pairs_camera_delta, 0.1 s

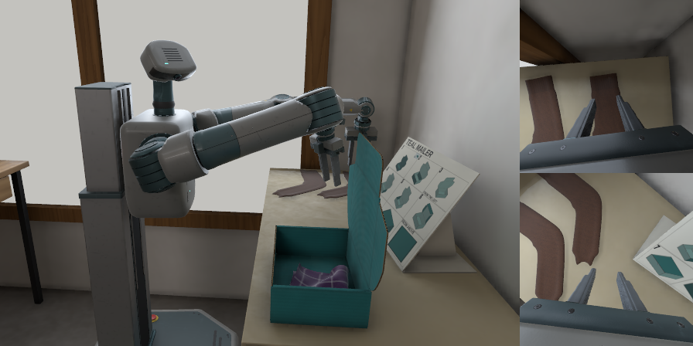R 259 25 1390, 21 88 42, 49 28 -83, 50. L 428 -44 1709, -1 88 48, 100 1 1, 49. Base. Camera 1324, 1 -96 -29

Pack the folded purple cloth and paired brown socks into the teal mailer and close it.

R: position x=+45 y=-8 z=+84 rotation rx=+0.8 ry=-2.1 rz=-3.4 | L: position x=-1 y=+0 z=-1 rotation rx=+0.0 ry=+0.0 rz=+0.1 | base forward=+0 left=+0 turn_left=+0.0
